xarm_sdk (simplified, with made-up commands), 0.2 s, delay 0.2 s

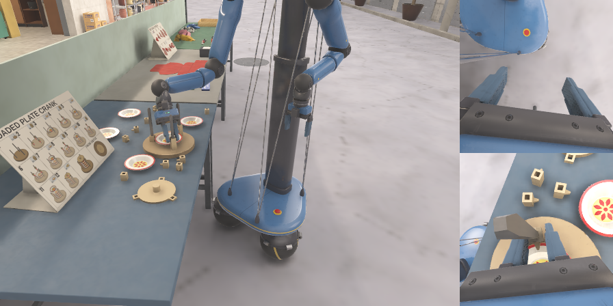R 575 -109 72, 21 53 -82, 93 -36 0, 31. L 115 216 63, 0 0 -100, 0 100 0, 94. Base. Camera 1274 858 681, -64 -58 -50, -68 73 1
right.set_servo_cartesian([575.4, -108.6, 71.7, -180.0, -34.8, 68.9])
right.set_gripper_position(276)
left.set_servo_cartesian([114.6, 215.8, 62.5, -180.0, 0.0, -180.0])
left.set_gripper_position(850)
base.move(0.0, 0.0, 0.0)

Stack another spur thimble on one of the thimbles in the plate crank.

right.set_servo_cartesian([575.1, -109.1, 111.0, -179.9, -34.8, 68.8])
base.move(-0.2, -0.1, 0.0)
